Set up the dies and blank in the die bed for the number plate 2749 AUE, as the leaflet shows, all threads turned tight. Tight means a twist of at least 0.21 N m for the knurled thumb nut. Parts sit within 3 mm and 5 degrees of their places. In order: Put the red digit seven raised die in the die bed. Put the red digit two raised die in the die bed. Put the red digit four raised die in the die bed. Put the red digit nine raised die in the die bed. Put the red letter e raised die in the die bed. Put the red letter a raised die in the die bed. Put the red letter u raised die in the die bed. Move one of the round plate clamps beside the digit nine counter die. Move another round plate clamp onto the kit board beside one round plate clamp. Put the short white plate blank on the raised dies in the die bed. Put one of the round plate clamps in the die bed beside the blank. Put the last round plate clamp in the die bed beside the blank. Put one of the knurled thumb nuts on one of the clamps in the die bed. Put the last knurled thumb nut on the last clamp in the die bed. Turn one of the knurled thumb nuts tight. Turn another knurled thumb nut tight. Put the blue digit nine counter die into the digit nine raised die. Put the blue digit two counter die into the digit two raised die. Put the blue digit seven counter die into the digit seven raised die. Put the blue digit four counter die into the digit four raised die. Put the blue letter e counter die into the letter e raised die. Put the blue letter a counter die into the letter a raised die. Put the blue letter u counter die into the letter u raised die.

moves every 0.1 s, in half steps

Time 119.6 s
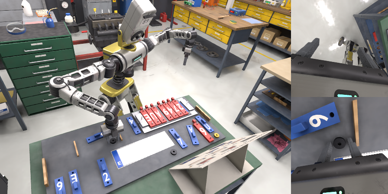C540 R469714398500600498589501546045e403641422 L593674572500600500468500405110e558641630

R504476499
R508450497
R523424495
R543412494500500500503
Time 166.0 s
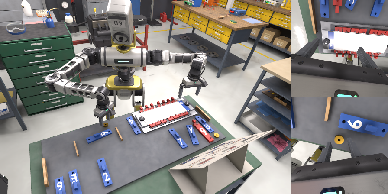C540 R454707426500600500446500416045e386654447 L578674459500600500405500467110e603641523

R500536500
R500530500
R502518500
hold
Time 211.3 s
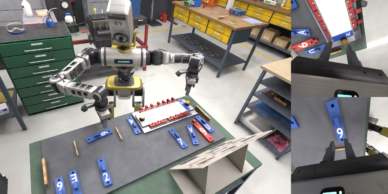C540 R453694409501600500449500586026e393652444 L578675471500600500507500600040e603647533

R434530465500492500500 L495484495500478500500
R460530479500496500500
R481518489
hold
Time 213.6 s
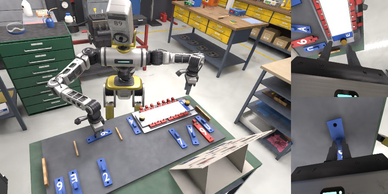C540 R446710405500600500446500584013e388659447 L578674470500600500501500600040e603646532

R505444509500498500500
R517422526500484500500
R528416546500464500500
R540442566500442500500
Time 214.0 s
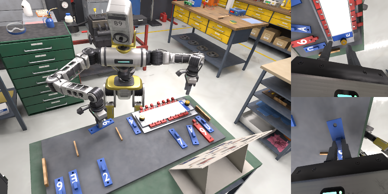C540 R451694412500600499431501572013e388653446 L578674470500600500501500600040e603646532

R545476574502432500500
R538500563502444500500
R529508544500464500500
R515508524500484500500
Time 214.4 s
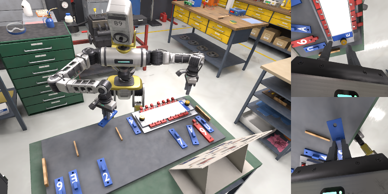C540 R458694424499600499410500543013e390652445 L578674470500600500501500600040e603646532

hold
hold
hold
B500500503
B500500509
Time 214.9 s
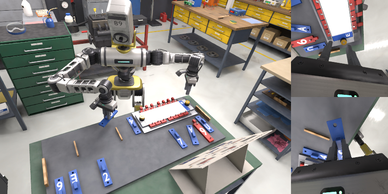C540 R458694424500600500410500543013e391652445 L578674471500600500501500600040e603646532

B500500519
B500500530
R502498500 L502500502 B500500540
B500500549
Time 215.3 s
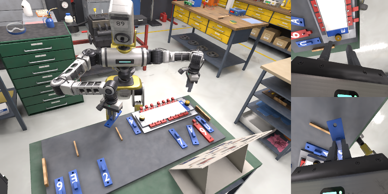C540 R467694423500600500406500535013e398652438 L583674480500600500493500600040e602646543

R502500500500498500500 B500500557
B500500563
B500500569
L500500502 B500500574
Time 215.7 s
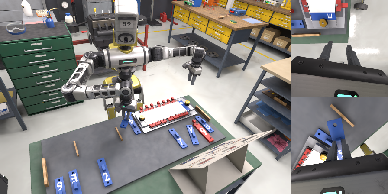C540 R488694424500600500401500516013e417652426 L590674501500600500474500597040e598647568

R502498500 L500500502500498500500 B500500577
B500500579
B500500580
B500500580
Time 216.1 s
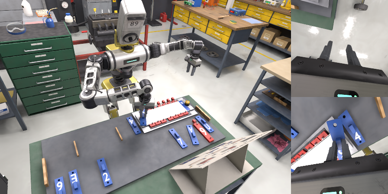C540 R513694431500600499400500492013e444652416 L594674530500600500451500587040e585647596

B500500577
B500500573
B500500569
B500500563
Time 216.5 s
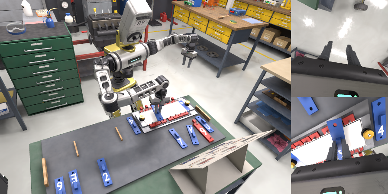C540 R534694443500600499405500470013e470652412 L591674557500600500433500574040e568647620

R498500500 B500500556
B500500547
L500500498 B500500538
B500500529
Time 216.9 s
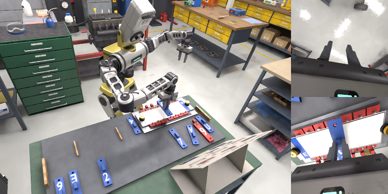C540 R546694453500600499410500457013e488652413 L586674574500600500423500564040e554647633

R500500498 B500500519
B500500509
R498500498 L500500498500502500500
hold
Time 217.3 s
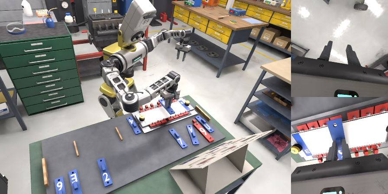C540 R549694455500600499412500453013e492652413 L584674578500600500421500561040e550647636

hold
hold
R500508500
R500518498
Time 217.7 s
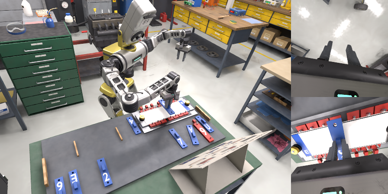C540 R549695455500600499412500453013e491653413 L584674578500600500421500562040e550646635

R500522498
R500518500
R498514500
R500512500
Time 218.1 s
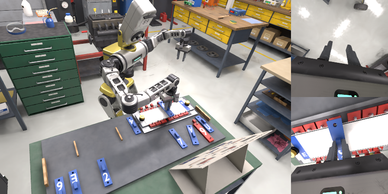C540 R549699455500600499412500453013e491655413 L584674578500600500421500561040e550646635

R500510500
R500510500
R500512500
R500514500
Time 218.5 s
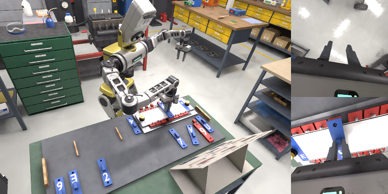C540 R549702455500600499412500453013e491656413 L584674578500600500421500561040e550646636

R500514500
R500512500
R500508500
hold
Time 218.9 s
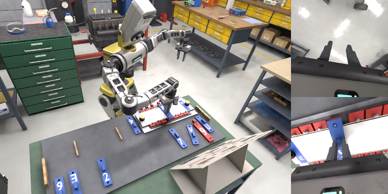C540 R549704455500600500412500453013e490657413 L584674578500600500421500561040e550646636

hold
R500500500500502500510
hold
hold
hold
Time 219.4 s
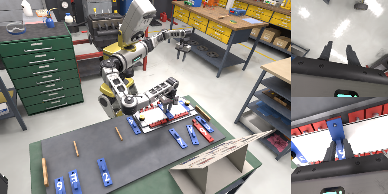C540 R549704455500600500411500454023e490657413 L584674578500600500421500561040e550646636

R500488500
R498464498
R484448482
R459450456
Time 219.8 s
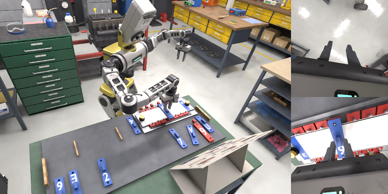C540 R547697453500600500411500454023e489654412 L584674578500600500421500561040e550646636

R440464432500500500503
R426484416
R421496409500500500500
R419500407
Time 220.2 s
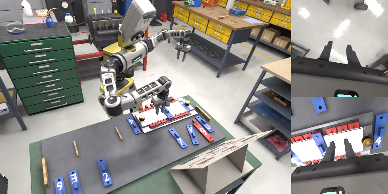C540 R533693436501600500411500454026e469652405 L584674578500600500421500561040e550647635

R419500407
R419500407
R419500407500502502500
R419500409
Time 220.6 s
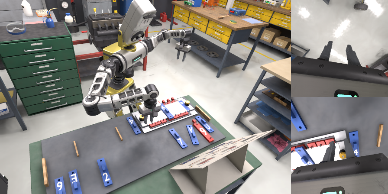C540 R515693416501600500411500455026e445650403 L584674578500600500421500561040e550647636

R419500409
R419500407500502500500
R419500407
R419500407
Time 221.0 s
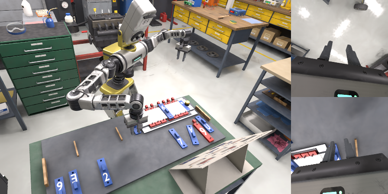C540 R498693395501600500410501456026e427647407 L584674578500600500421500561040e550647636

R419500407
R419500407
R419502407
R419502407498502500500
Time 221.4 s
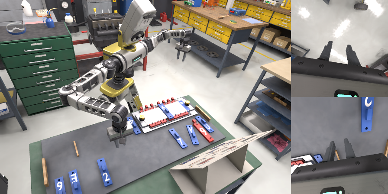C540 R480693375501600500410501456026e418644411 L584674578500600500421500561040e550647636

R425510413
R433520425
R449528441500500502500
R467530461
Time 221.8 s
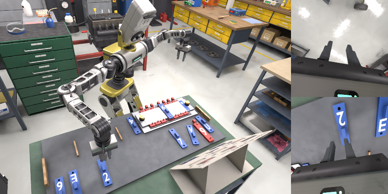C540 R465696359501600500410501457026e417644412 L584674578500600500421500561040e550647635

R484524480
R495510491
R500502498
hold
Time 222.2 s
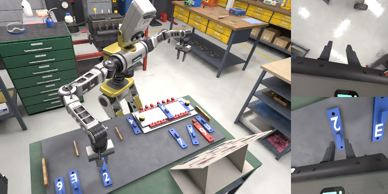C540 R463699356500600500410500456026e418645412 L584674578500600500421500561040e550646636

hold
R502514500
R502526500
R502536502
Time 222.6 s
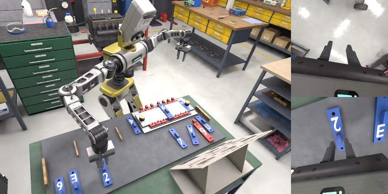C540 R464702356500600500410500456026e418645412 L584674578500600500421500561040e550646636

R502540502
R502538500
R502530500
R500516500
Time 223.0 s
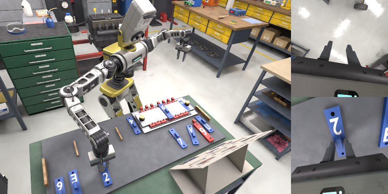C540 R464710356500600500410500456026e418646411 L584674578500600500421500561040e550646636

R500504500
hold
R500500500500500500474
hold
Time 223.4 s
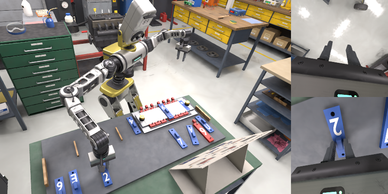C540 R464711356500600500410500457014e418646411 L584674578500600500421500561040e550646636

hold
hold
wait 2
R502474502
R507446507
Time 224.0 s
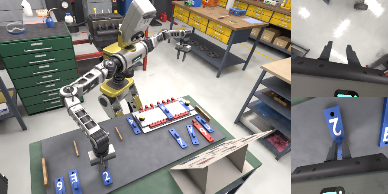C540 R464707356500600500410500457013e418646411 L584674578500600500421500561040e550647636

R521426521500492500500
R541422540500482500500
R564442563500466500500
R580470581500452500500
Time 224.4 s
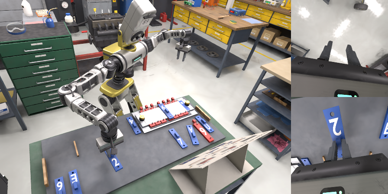C540 R475693367500600499420500440013e418644412 L584674578500600500421500561040e550646635

R589490588500442500500
R591498591502436500500
R591500591502430500500e543508479 Le502500500
R589500588500424500500e551506476
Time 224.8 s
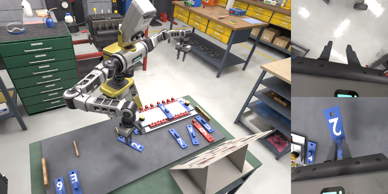C540 R494692386500600499458499409013e424646408 L584674578500600500421500562040e550647635

R589500588500420500500e561508478
R589502590502418500500
R591500591502416500500
R591500589500412500500
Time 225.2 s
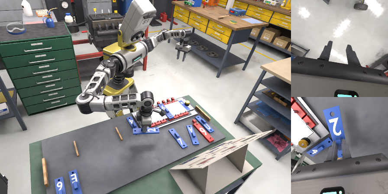C540 R514693406500600500520500402013e440649404 L584674578500600500421500561040e550647635

R589500588500410498500
R589500590502412498500
R589498590500412500500e610504506
R589498588500414500500e611500515
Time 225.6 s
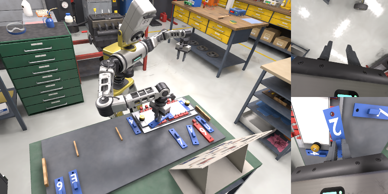C540 R533693426500600499577500436013e463651403 L584674578500600500421500561040e550647635

R589500588500416500500e612498525
R589500588500418498500
R591500589500420498500
R591500591502426500500
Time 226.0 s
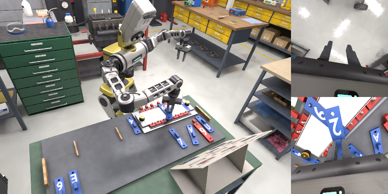C540 R553693445500600500600500492013e487651411 L584674578500600500421500561040e550647635

R589500590500432500500
R587498588500438498500
R582502581500446498500
R572506570500458498500
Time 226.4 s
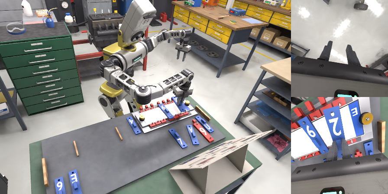C540 R571693464499600500594501535013e508649426 L584674578500600500421500561040e550647635

R548516547500472498500
R525524521500482498500
R509520505
hold
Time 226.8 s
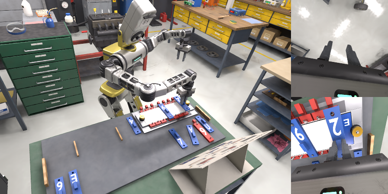C540 R576697468500600500589500546013e513650433 L584674578500600500421500562040e550647635

hold
hold
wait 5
R496506497500498502500
R494512497
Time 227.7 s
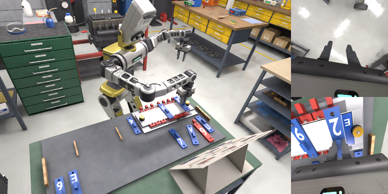C540 R575698468500600500589501546013e513650433 L584674578500600500421500561040e550647635

R494514499
R498512500
R500510500
R500510500502500500500
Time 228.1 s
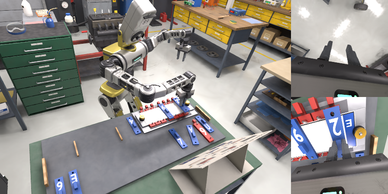C540 R575700468499600500589501546013e513652433 L584674578500600500421500561040e550647635

R500512500
R500514498
R500514498
R500514500
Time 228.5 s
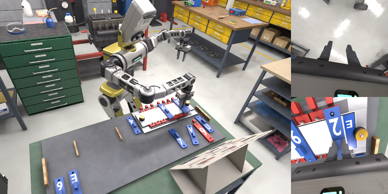C540 R575703468499600501589500546013e513653433 L584674578500600500421500561040e550647635

hold
hold
R498502498500500500510
hold
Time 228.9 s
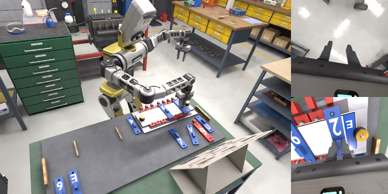C540 R575704468500600500589500546024e513654433 L584674578500600500421500561040e550647635

hold
R500500502
R502496502
R500476500
R499456492
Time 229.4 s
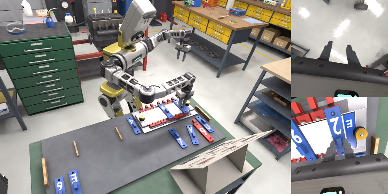C540 R575701468500600500589500546023e513653433 L584674578500600500421500561040e550647635

R491450464
R483456433500500500503
R476472406
R474488394
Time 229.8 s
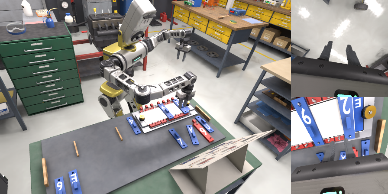C540 R571693452500600500589500546026e507648425 L584674578500600500421500561040e550647635

R470498387
R471500385
R471502385
R472506389
